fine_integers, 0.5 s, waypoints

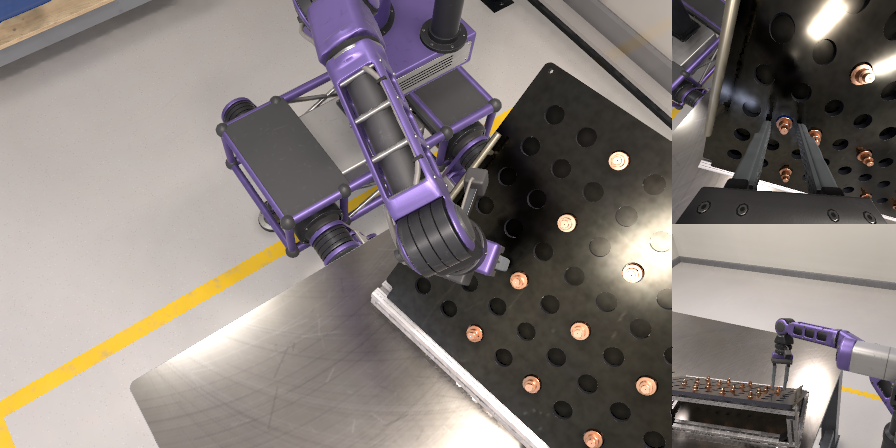R 188 577 1021, -51 -3 -86, -43 87 23, 36. Camera 561 793 1835, -25 -41 -88, -84 54 -2
18776,57688,102051,6666,-25203,-1424,3630

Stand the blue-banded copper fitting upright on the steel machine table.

18710,57645,102004,6669,-25205,-1432,329
